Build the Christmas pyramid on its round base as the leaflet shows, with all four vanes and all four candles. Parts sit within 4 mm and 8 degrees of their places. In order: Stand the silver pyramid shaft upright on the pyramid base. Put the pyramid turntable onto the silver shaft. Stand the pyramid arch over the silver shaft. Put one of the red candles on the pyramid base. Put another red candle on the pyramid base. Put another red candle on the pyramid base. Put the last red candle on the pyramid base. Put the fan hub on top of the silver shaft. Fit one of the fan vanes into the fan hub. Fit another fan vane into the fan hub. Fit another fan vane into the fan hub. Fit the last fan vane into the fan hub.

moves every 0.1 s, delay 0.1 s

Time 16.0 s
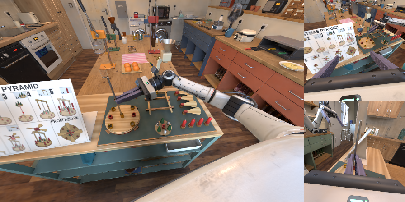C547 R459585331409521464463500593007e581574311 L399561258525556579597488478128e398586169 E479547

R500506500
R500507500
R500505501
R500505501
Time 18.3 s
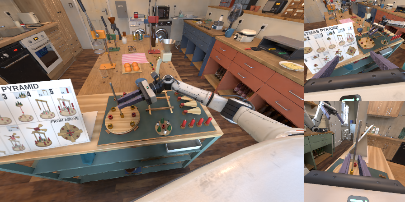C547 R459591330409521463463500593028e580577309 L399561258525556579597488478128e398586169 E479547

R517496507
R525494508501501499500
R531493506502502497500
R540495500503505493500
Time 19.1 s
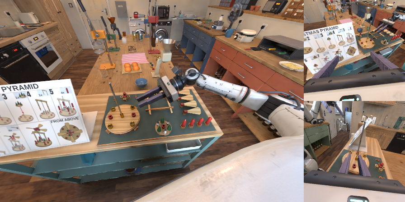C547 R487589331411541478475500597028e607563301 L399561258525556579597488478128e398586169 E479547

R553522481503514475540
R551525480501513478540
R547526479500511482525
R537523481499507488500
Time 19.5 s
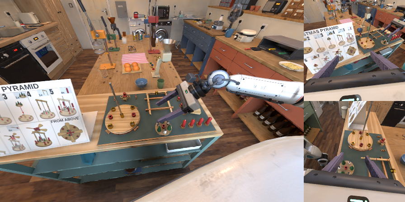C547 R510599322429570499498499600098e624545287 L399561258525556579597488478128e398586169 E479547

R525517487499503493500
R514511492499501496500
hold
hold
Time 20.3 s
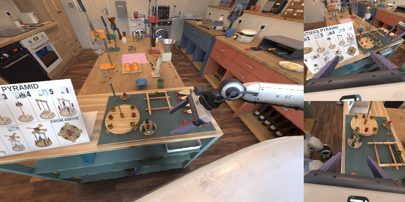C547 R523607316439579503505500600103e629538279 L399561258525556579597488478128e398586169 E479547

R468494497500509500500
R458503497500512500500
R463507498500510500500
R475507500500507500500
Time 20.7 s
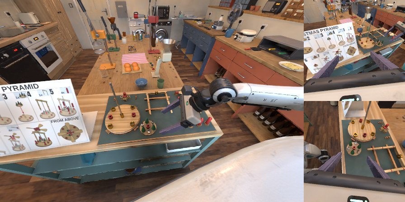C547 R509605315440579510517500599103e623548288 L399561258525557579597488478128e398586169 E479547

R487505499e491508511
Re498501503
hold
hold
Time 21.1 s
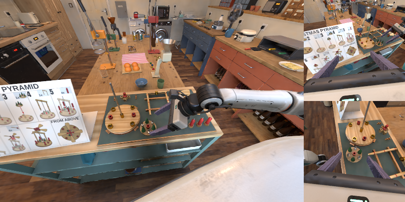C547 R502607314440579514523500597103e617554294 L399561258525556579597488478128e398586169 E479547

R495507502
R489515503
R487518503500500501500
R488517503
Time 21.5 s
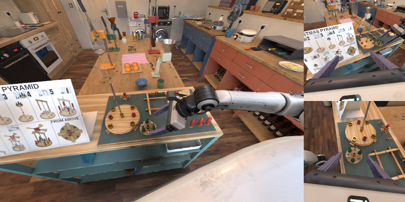C547 R500610315440579514523500597103e615557296 L399561258525556579597488478128e398586169 E479547

R489515502
R490512502
R491511502
R492510501500501500460
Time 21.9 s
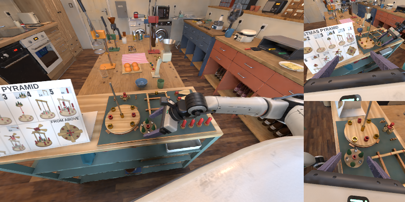C547 R495617316440579514523500597103e610562298 L399561258525557579597488478128e398586168 E479547

R496506501500501500460
R499502500500500500460
R500500500500500500460
R500500500500500500490
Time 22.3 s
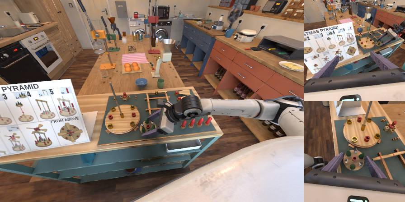C547 R493620317440579514523500597085e608565299 L399561258525556579597488478128e398586169 E479547

R500500500500500500490
R500498500500500500490
R500490500
R500480500501499500500
R499468500500496500500e500484508
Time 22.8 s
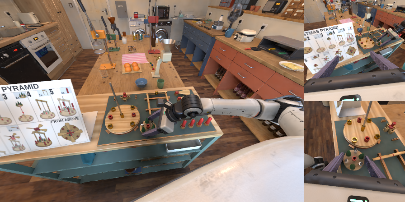C547 R493618317440579514523500597085e608564299 L399561258525556579597488478128e398586168 E479547

R497458500500493500500
R494451499500489500500
R490446499500486500500
R485445500500484500500
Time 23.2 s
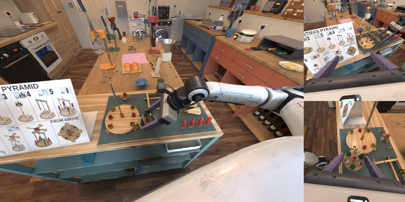C547 R492600316439579508513500599085e607557303 L399561258525556579597488478128e398586169 E479547

R482447501500483500500
R480447502500484500500
R479448503500488500500
R479450504500492500500
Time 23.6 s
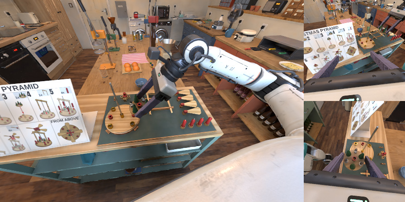C547 R484575317439579493488500599085e595550314 L399561258525556579597488478128e398586168 E479547

R480453505500496500500
R485463505
R491475504500500501500
R496487502
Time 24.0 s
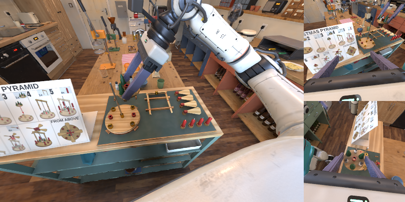C547 R476555319440579488480500598085e580541321 L399561258525556579597488478128e398586169 E479547

hold
hold
hold
hold
R490501506
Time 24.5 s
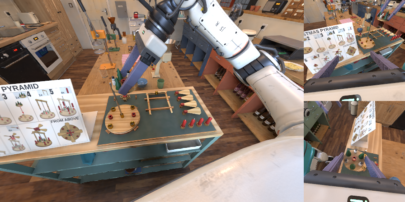C547 R475552319439579488480500598085e579540322 L399561258525556579597488478128e398586169 E479547

R479502513
R471502518
R468502520
R472504517501501500500
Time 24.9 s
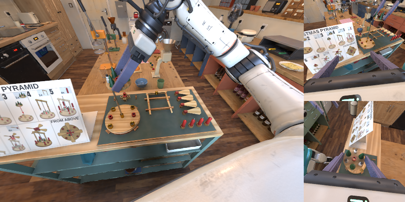C547 R467553324440579487480500598085e571539323 L399561258525557579597488478128e398586169 E479547

R479507513
R489510507
R497512502
R500515500
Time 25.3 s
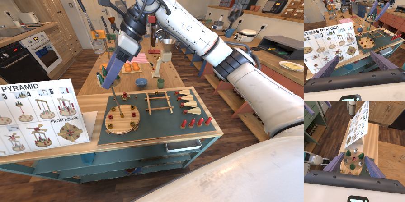C547 R458556330440579488480500598085e563539324 L399561258525557579597488478128e398586169 E479547

R501519500
R500528500
R500537500
R500543499
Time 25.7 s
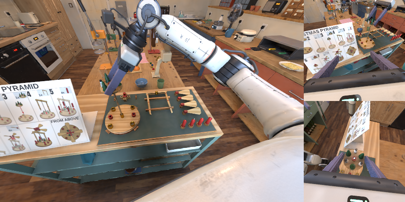C547 R458565330440579488480499598085e565544324 L399561258525556579597488478128e398586169 E479547

R500544499
R500544500
R500543500e507517495
R500542500
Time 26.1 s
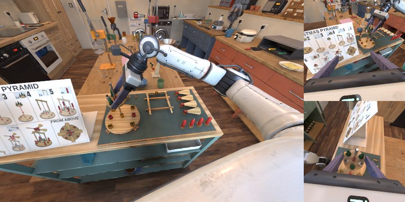C547 R457584330439579488480499598085e568554322 L399561258525556579597488478128e398586169 E479547

R501540500
R501534500
R500527500
R500518500
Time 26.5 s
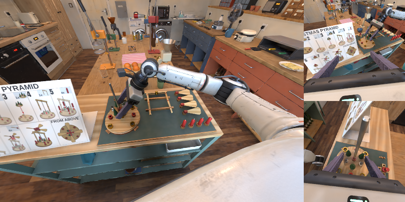C547 R458602330440579488480500598085e570562319 L399561258525556579597488478128e398586168 E479547

R500512500
hold
R500502500
hold
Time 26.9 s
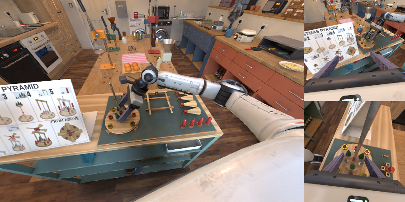C547 R458608330440579488480500598085e570564318 L399561258525556579597488478128e398586169 E479547

hold
R500500500500500500518
hold
hold
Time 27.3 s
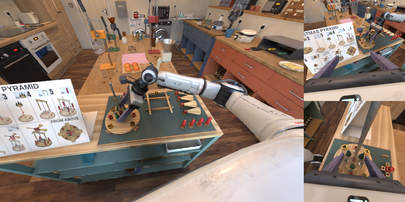C547 R458608330440579488480499598085e570564318 L399561258525556579597488478128e398586169 E479547

hold
hold
hold
hold
hold
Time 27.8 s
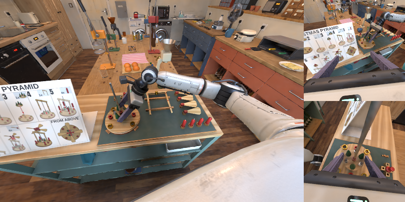C547 R458608330440579488480499598090e570564318 L399561258525556579597488478128e398586169 E479547

hold
hold
R503495501
R510487502
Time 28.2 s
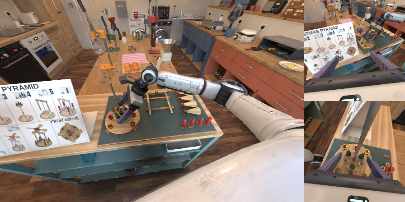C547 R458608330440579488480500598103e570564318 L399561258525556579597488478128e398586169 E479547

R516481503500498499500
R520479504501494498500
R524482508504488497460
R530488512507480495460
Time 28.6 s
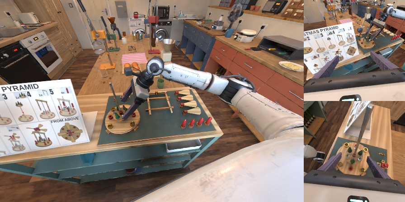C547 R465600332442580486474498597103e575560319 L399561258525556579597488478128e398586169 E479547

R532494516510475494460
R528499516511473495460
R524502515511472496460
R521502515512472497463
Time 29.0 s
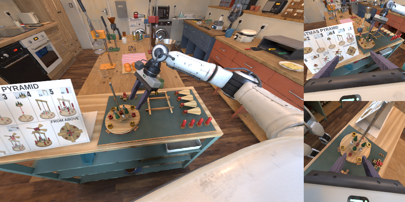C547 R479598338455587479440488579063e575555320 L399561258525556579597488478128e398586169 E479547

R519503515513472498500
R519504516513472499500
R519505517513472501500
R519504519512473502500
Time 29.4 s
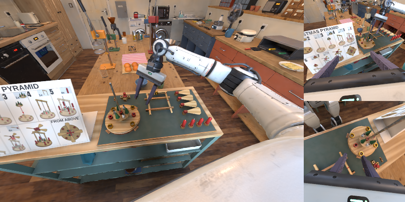C547 R487599345466592479412477543049e573552321 L399561258525556579597488478128e398586169 E479547

R520505522512473503500
R521507526511474505500
R520507524509479504500
R516505519506485503500
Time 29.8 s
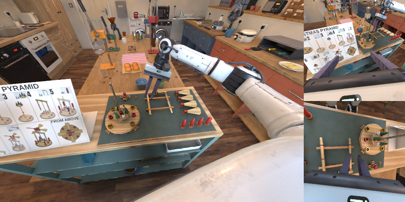C547 R497602356468593482405468501026e575551321 L399561258525556579597488478128e398586169 E479547

R509503512503491502500
R503501505
R500500501
hold
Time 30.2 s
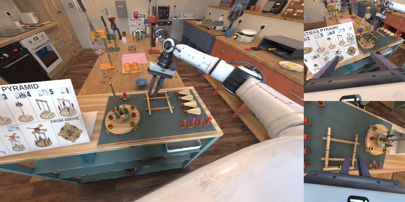C547 R500603360468593482407466489026e575551321 L399561258525556579597488478128e398586168 E479547

hold
R497509498501500500500
R494518497
R493521497
R493520497
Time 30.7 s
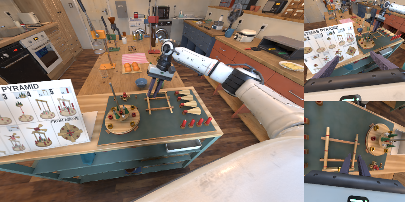C547 R499607359468593483407466489026e575553321 L399561258525556579597488478128e398586169 E479547

R494518497
R495516497
R495514497
R496512498500500500474
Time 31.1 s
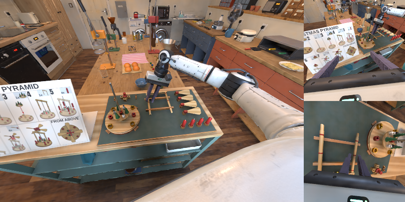C547 R496615358468593482407466489026e574556320 L399561258525556579597488478128e398586169 E479547

R498507499
hold
hold
hold
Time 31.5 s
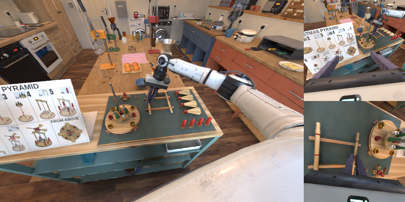C547 R495618357468593482407466489011e573558320 L399561258525556579597488478128e398586169 E479547

hold
R500498499
R500490499501500500500
R499479497503500500500
R498469488508500501500
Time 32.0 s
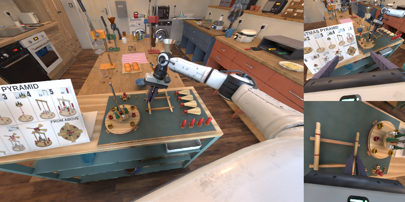C547 R495615357468593484407466488011e574557320 L399561258525557579597488478128e398586168 E479547

R496462479514500502500
R493457474520500503500
R490456472524499503500
R486459473527499503500
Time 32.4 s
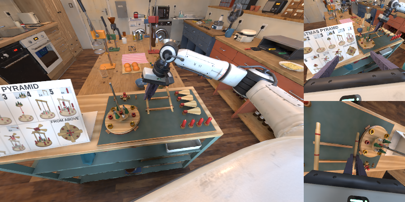C547 R492598348465593508408467480011e584552318 L399561258525556579597488478128e398586169 E479547

R484463474530499503500
R482466476531499504500
R479469477531499504500
R475471477531500504500
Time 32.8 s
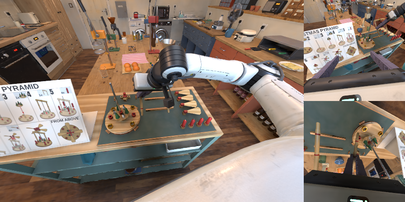C547 R485581337461578549409476466011e584547319 L399561258525556579597488478128e398586169 E479547

R470473477532500504500e441490513
R462477476532500505500e424476509
R455483475530500505500e409463499
R451494478526499503500e408461486
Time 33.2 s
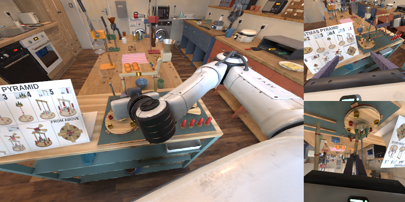C547 R470571326457543579410489457011e559541324 L399561258525557579597488478128e398587168 E479547

R450505483522499502500e414469473
R460510491515499502500e437480472
R473510496509499501500e461488479
R487507499e482496489
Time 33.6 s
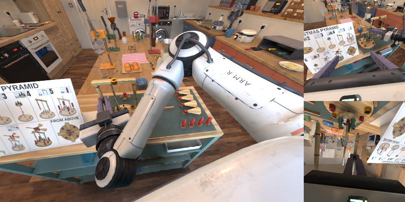C547 R451572320455515588411499455011e523527315 L399560258525557579597488478128e398586169 E479547

hold
R500502500
R500501500500500500500
hold
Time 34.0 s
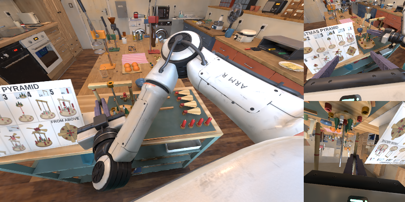C547 R449574320455514588411500455011e518526313 L399561258525556579597488478128e398587168 E479547

R500500501
R495501510e499489497
R490502521e498478494
R488506523e496482493
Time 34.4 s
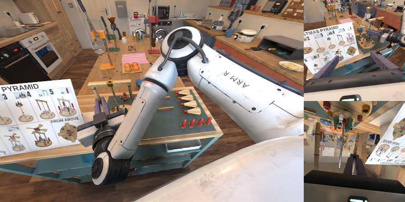C547 R447574323455513588411500455011e518524312 L399561258525557579597488478128e398586168 E479547

R490509520e498493497
R494511511
R498512503
R500515500
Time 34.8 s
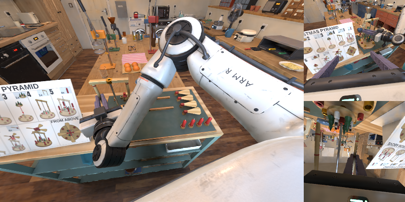C547 R444578330455514588411500455011e517521310 L399561258525557579597488478128e398586168 E479547

R500517500501500500500
R500519499
R500519499
R500517499
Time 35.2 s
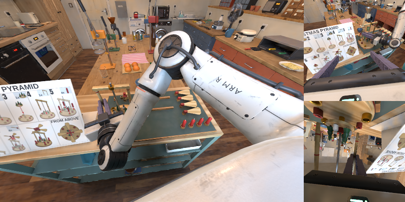C547 R444586330455513588411500455011e514526310 L399561258525557579597488478128e398586169 E479547

R500513500
R500512500
R500511500e494503496
R500507500
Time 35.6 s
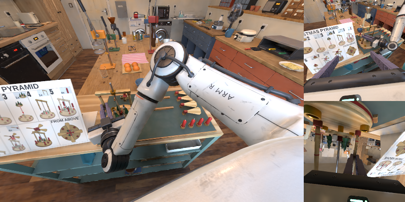C547 R444592330455513588411500455011e512531309 L399561258525556579597488478128e398586169 E479547

hold
hold
R500501500499500500515
hold
hold
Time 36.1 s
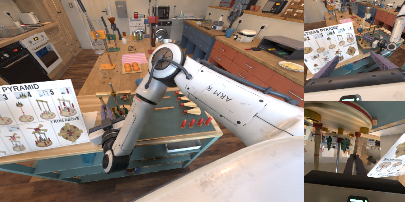C547 R444593330455513588411500455011e511531308 L399561258525556579597488478128e398587169 E479547

hold
hold
hold
R501500499
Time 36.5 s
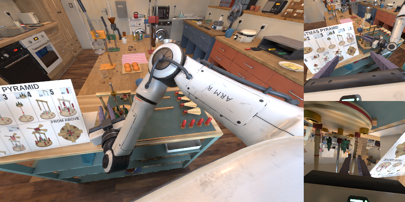C547 R444593330455513588411500455026e511531308 L399561258525556579597488478128e398587168 E479547

R505499491
R510497482
R515495480499502499500
R521493484497504498500
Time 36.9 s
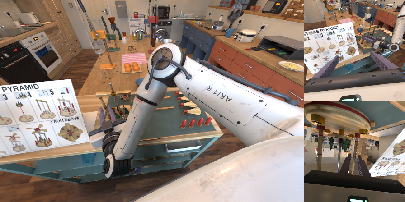C547 R446593326455514588411500455026e510531308 L399561258525556579597488478128e398587168 E479547

R535490495492508496500e510480504
R548487506487513495500e518461505
R555487512484517495500e525450504
R558490514481520495500e534451504
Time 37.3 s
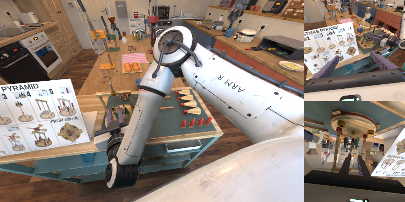C547 R461588323467527591406500466026e515521309 L399561258525556579597488478128e398586169 E479547

R556494512479521496500e545466511
R552496509478522497500
R547499507477522499500
R543500505478521501508
